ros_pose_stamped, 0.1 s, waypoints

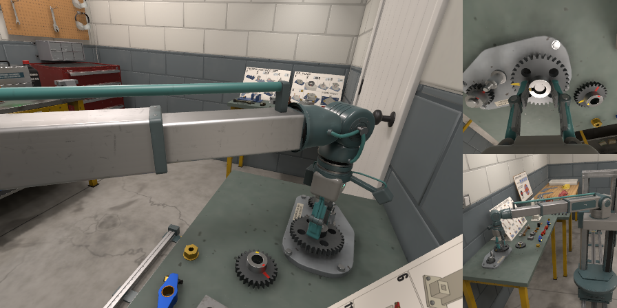R 534 -693 65, 0 0 -100, -95 31 0, 39. Base. Camera 71 -628 399, 88 27 -39, 32 -94 7
pose: {position: {x: 0.5336, y: -0.6931, z: 0.0649}, orientation: {x: 0.586, y: -0.810, z: 0.000, w: 0.000}}
gripper: {position: 0.0395}
base: {forward: 0.0000, left: 0.0000, turn_left: 0.000}

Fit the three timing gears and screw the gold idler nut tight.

pose: {position: {x: 0.5336, y: -0.6931, z: 0.0613}, orientation: {x: 0.591, y: -0.807, z: 0.001, w: 0.000}}
gripper: {position: 0.0275}
base: {forward: 0.0001, left: 0.0000, turn_left: 0.000}
